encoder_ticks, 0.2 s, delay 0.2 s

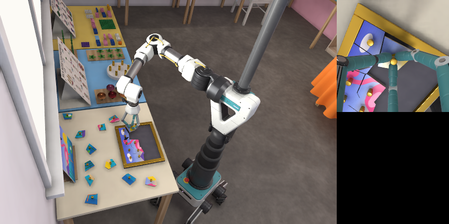R joints 97 100 -112 120 -100 76 51, 307 -432 53, -1 0 -100, -87 49 1, 8, tips 0 -8 199, 9 5 199, -10 6 199. Torso joints 329. Base. Camera 1061 312 1328, -58 -39 -72, -67 72 16
3153,3180,778,3413,912,2908,2633,8,0,-8,199,9,5,199,-10,6,199,329,0,0,2048

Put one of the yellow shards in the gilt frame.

3143,3176,769,3410,904,2888,2636,0,0,-2,197,-1,0,195,0,0,195,329,0,0,2048
